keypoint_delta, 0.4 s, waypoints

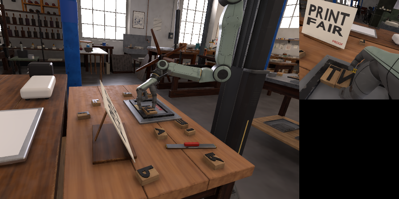R 11 362 908, 12 91 -39, -92 -4 -39, 39, tips 19 16 149, 20 94 150, 8 53 76, -14 51 68. Base. Camera 403, 3 34 94, 100 -8 0

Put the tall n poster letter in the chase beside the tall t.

R500488500504500502496500498t500499500i500505500m500500500r500499500
